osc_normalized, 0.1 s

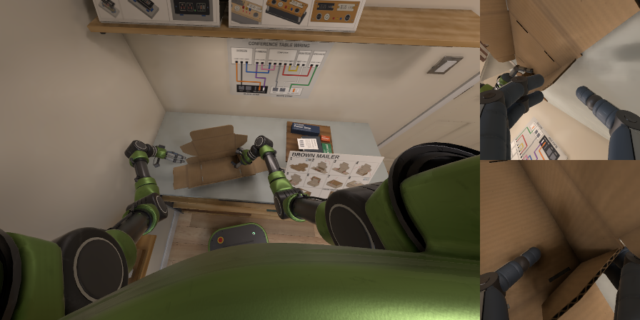R 566 -61 26, 46 57 -68, 88 -40 26, 55, tips 0 -33 143, 12 39 146, -12 41 147. L 596 244 71, -10 -80 -59, 73 34 -59, 40, tips 0 29 145, 12 -28 147, -12 -28 146. Base. Camera 93 -10 892, 46 -9 -88, -18 -98 0

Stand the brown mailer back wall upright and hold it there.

[-0.014, 0.001, 0.002, 0.004, -0.033, -0.008, -0.14, 0.000, -0.034, -0.006, 0.000, 0.021, -0.003, 0.000, 0.023, -0.005, 0.000, 0.000, 0.000, 0.000, 0.000, 0.000, 0.37, 0.000, 0.000, 0.000, 0.000, 0.000, 0.000, 0.000, 0.000, 0.000, 0.000, 0.000, 0.000]
